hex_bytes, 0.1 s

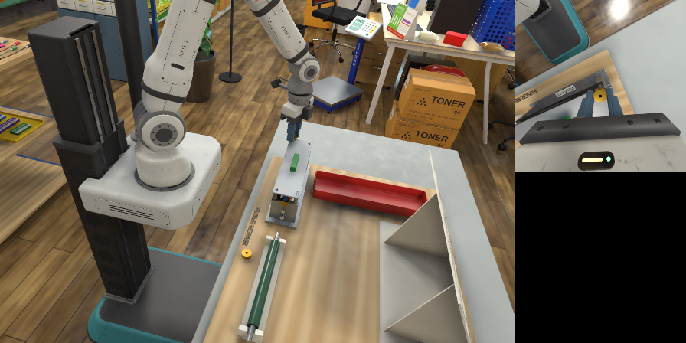R 156 590 917, 0 100 1, 58 -1 82, 23. Base. Camera 733, 5 63 78, 100 -7 0

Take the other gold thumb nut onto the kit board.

800800800801800550DCC800800800
